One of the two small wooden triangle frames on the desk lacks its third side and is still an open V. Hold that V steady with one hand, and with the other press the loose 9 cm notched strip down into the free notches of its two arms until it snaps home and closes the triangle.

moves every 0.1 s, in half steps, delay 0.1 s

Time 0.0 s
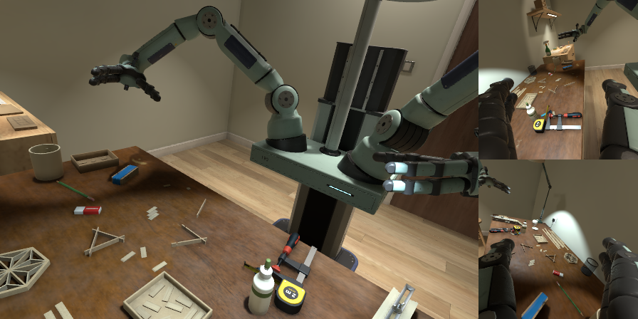C524 R416543461530510405409472468152t500408677i515590678m485590678e470487533 L579546367408519535538516591152t500592677i515409678m485409678e660467400

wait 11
Le510502501
hold
Le518506500
hold
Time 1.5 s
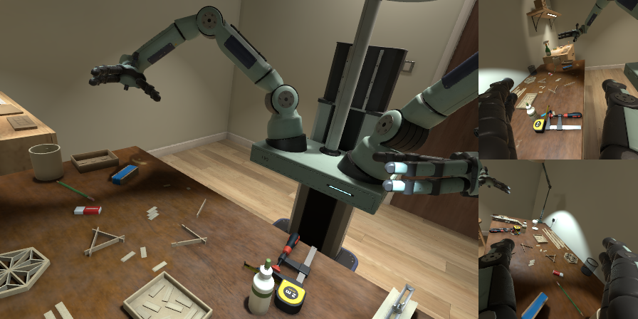C524 R416543461530510405409472468152t500408677i515590678m485590678e470487533 L579546367408519535538516591152t500592677i515409678m485409678e661467400

Le518506500
hold
Le518506502
hold
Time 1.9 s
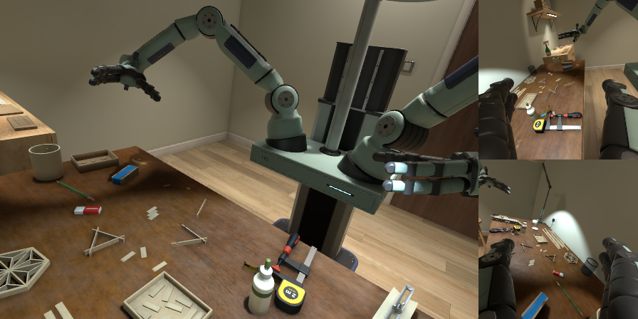C524 R416543461530510405409472468152t500408677i515590678m485590678e470487533 L579546367408519535538516591152t500592677i515409678m485409678e664468400

Le520508500
hold
Le520508500
Le522508501
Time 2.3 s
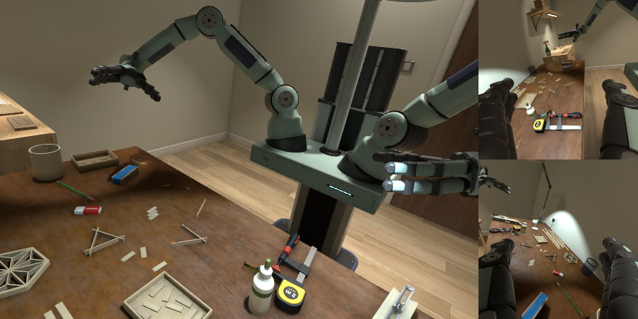C524 R416543461530510405409472468152t500408677i515590678m485590678e470487533 L579546367408519535538515591152t500592677i515409678m485409678e668469400

Le522510501
Le518508500
Le520510500
Le520510500
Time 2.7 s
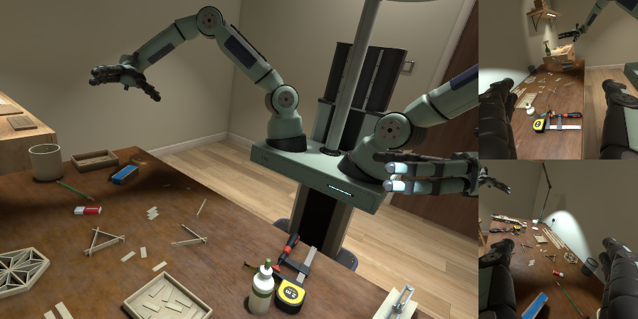C524 R416543461530510405409472468152t500408677i515590678m485590678e470487533 L579546367408519535538515591152t500592677i515409678m485409678e672471400

Le520510500
Le522512499
Le524514499
Le524514499
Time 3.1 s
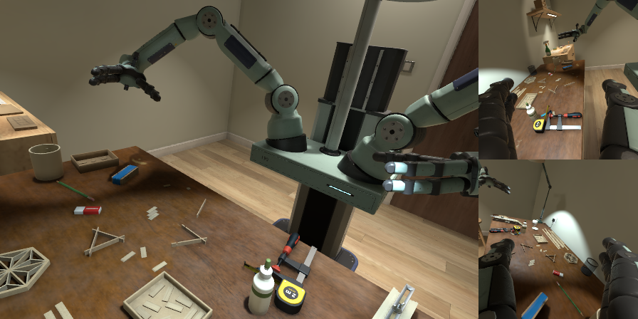C524 R416543461530510405409472468152t500408677i515590678m485590678e470487533 L579545367408519535538515591152t500592677i515409678m485409678e677474400

Le526516499
Le528518499
Le528518501
Le528520499
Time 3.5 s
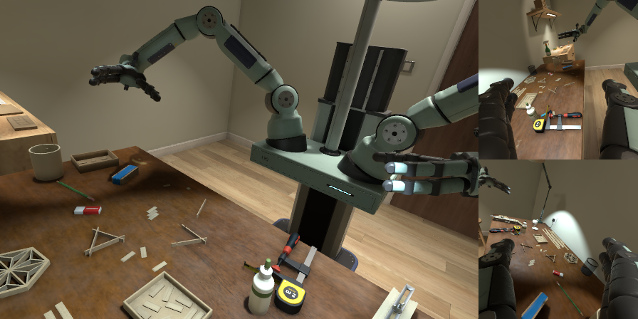C524 R416543461530510405409472468152t500408677i515590678m485590678e470487533 L579546367408519535538515591152t500592677i515409678m485409678e682477400

Le528522499
Le530524498
Le530526498
Le532528498
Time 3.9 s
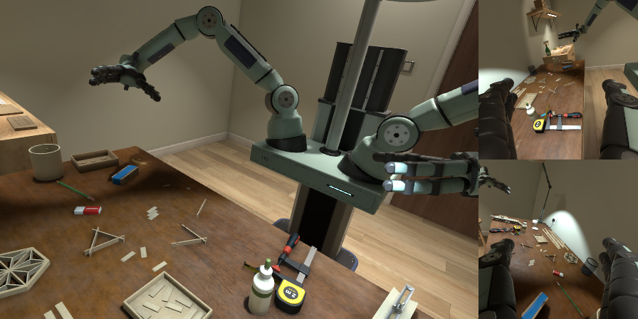C524 R416543461530510405409472468152t500408677i515590678m485590678e470487533 L579546367408519535538515591152t500592677i515409678m485409678e688482400

Le532528498
Le530530498
Le530532496
Le530534496
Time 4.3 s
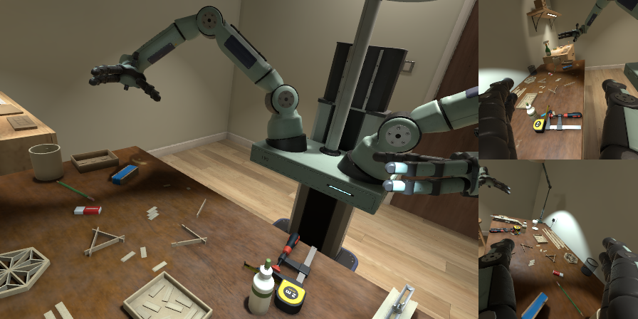C524 R416543461530510405409472468152t500408677i515590678m485590678e470487533 L579546367408519535538515591152t500592677i515409678m485409678e695488399

Le530536496
Le530538496
Le528538497
Le526538497
